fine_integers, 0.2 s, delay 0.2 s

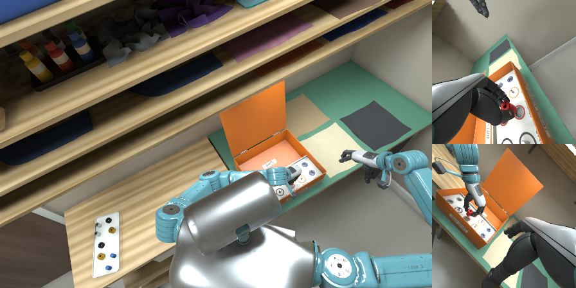R 471 -327 262, 0 0 -100, 63 78 0, 96, tips 15 -12 123, 21 106 124, 4 106 125. L 439 -111 116, 0 1 -100, -88 48 0, 16, tips 15 -31 125, 20 -62 125, 3 -61 125. Base. Camera -56 -77 1178, 48 29 -83, 29 -94 -16
47063,-32744,26244,-10481,-29582,-25,9600,1502,-1201,12308,2121,10562,12426,405,10631,12533,43878,-11072,11588,-15952,27029,114,1594,1481,-3073,12465,1970,-6195,12543,347,-6139,12513,0,0,0

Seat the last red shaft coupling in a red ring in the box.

47058,-32730,26258,-10517,-29580,-56,9600,1500,-1198,12308,2123,10560,12426,403,10630,12534,43952,-11371,9435,-15927,27085,22,90,1581,-5473,11565,1958,-4352,11842,411,-5515,12266,-9,1,0
